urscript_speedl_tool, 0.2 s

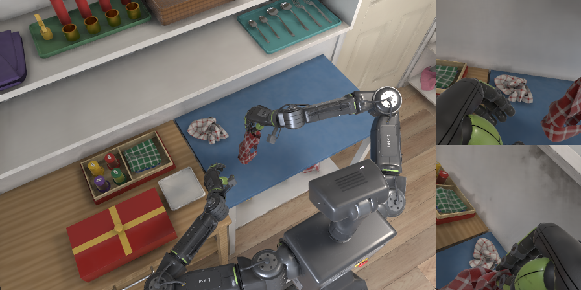R 81 1111 786, -22 96 15, -80 -27 54, 0, tips 15 37 125, 22 51 126, 4 49 125, -13 47 122, -27 49 110. L -11 1204 651, 50 65 58, 69 11 -72, 35, tips 15 -22 124, 21 -72 126, 4 -72 126, -13 -72 122, -27 -74 110. Base. Camera 2206, -3 84 54, 100 4 0

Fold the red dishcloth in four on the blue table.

speedl(in_tool([-0.020, 0.031, -0.139, 0.24, -0.01, 0.10]), a=5) # right
rq_move(255) # right
set_thumb([0.000, 0.000, 0.000]) # right
set_index([0.000, 0.000, 0.000]) # right
set_middle([0.000, 0.000, 0.000]) # right
set_ring([0.000, 0.000, 0.000]) # right
set_little([0.000, 0.000, 0.000]) # right
speedl(in_tool([0.009, 0.000, 0.011, 0.16, 0.54, -0.25]), a=5) # left
rq_move(161) # left
set_thumb([0.000, 0.000, 0.000]) # left
set_index([0.000, 0.000, 0.000]) # left
set_middle([0.000, 0.000, 0.000]) # left
set_ring([0.000, 0.000, 0.000]) # left
set_little([0.000, 0.000, 0.000]) # left
set_base([0.000, 0.000, 0.00])
